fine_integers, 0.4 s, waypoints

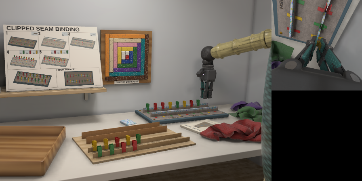R 956 -410 871, 1 0 -100, 100 -10 1, 11. Base. Camera -306 699 1200, 87 -46 -19, -46 -89 2
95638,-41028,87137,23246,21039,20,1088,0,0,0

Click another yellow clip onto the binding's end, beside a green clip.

95571,-41066,86160,23229,21061,35,3,-2,0,0
